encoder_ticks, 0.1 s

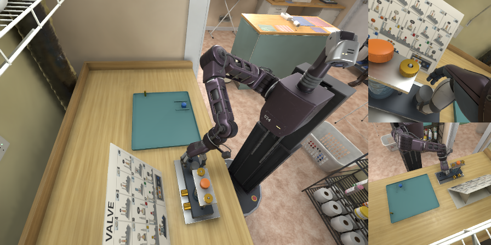R joints 119 19 -124 107 72 -67 128, 535 -28 101, 8 20 -98, 85 -53 -4, 50, tips 13 8 105, 20 71 105, 5 71 105, -8 34 56, -18 33 50. Torso joints 753. Base. Camera 784 187 723, -41 -51 -76, -84 54 9
3402,2262,638,3260,2870,1285,3506,50,13,8,105,20,71,105,5,71,105,-8,34,56,-18,33,50,753,0,0,2048

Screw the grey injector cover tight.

3399,2267,636,3248,2871,1290,3490,50,13,7,105,20,71,105,5,70,105,-8,34,55,-18,33,49,753,0,0,2048
